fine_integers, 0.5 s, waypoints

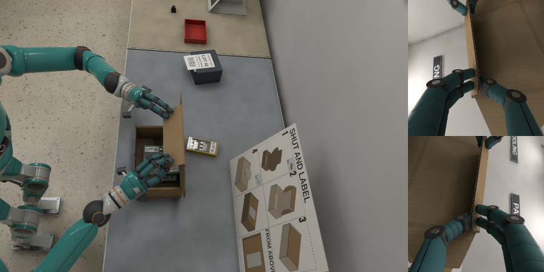R 679 -120 199, 78 61 16, -32 16 93, 0, tips 0 -10 145, 12 6 146, -12 6 146. L 676 47 198, 77 -61 16, 33 17 -93, 0, tips 0 8 145, 12 -8 146, -12 -9 147. Base. Camera 658 -546 1045, 13 52 -85, 99 -3 13
67940,-11973,19936,4530,15392,15411,0,0,-973,14523,1152,649,14585,-1152,617,14632,67639,4744,19835,-4409,15403,-15330,0,0,754,14483,1151,-829,14626,-1151,-873,14666,0,0,0

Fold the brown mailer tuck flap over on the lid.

67022,-12441,21007,7269,17622,15803,982,0,-1647,14513,1151,1317,14559,-1152,1402,14635,67122,5430,20036,-7323,17569,-15593,1018,0,1494,14506,1151,-1493,14634,-1152,-1555,14647,8,0,0
